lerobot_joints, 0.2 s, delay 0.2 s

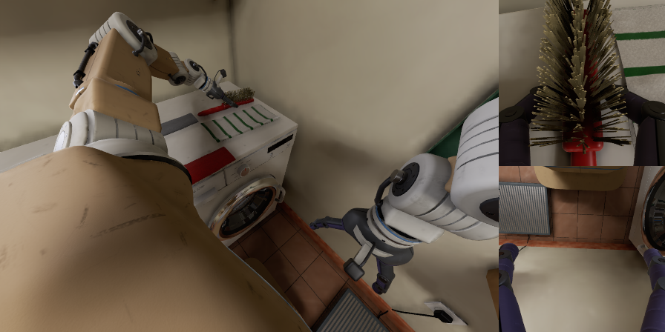R joints 111 -12 -90 97 -84 17 110, 284 14 46, 0 0 -100, 0 100 0, 126, tips 0 -74 146, 0 74 147. L joints -45 111 -10 60 17 33 -156, 466 692 20, 70 -9 -71, -13 -99 -1, 29, tips 0 23 145, 0 -23 146. Torso joints 412. Camera 77 66 427, 40 51 -76, 79 -61 0
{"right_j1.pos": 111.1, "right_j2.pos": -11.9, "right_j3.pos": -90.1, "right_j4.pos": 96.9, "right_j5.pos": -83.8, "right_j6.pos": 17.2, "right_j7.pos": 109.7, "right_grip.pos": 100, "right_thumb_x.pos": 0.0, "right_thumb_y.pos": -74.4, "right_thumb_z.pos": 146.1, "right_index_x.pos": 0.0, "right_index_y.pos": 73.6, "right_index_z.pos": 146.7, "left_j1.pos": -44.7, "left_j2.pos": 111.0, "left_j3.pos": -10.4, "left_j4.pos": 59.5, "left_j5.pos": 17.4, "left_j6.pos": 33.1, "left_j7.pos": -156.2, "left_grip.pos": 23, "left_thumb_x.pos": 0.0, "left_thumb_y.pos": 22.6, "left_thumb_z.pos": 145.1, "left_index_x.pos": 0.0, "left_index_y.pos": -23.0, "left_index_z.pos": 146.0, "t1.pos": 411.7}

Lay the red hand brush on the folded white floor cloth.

{"right_j1.pos": 111.1, "right_j2.pos": -11.8, "right_j3.pos": -90.1, "right_j4.pos": 97.0, "right_j5.pos": -83.8, "right_j6.pos": 17.2, "right_j7.pos": 109.7, "right_grip.pos": 100, "right_thumb_x.pos": 0.0, "right_thumb_y.pos": -74.4, "right_thumb_z.pos": 146.1, "right_index_x.pos": 0.0, "right_index_y.pos": 73.6, "right_index_z.pos": 146.7, "left_j1.pos": -34.7, "left_j2.pos": 113.2, "left_j3.pos": -18.1, "left_j4.pos": 62.3, "left_j5.pos": 15.9, "left_j6.pos": 34.4, "left_j7.pos": -155.4, "left_grip.pos": 11, "left_thumb_x.pos": 0.0, "left_thumb_y.pos": -7.7, "left_thumb_z.pos": 131.3, "left_index_x.pos": 0.0, "left_index_y.pos": 19.0, "left_index_z.pos": 123.2, "t1.pos": 411.7}
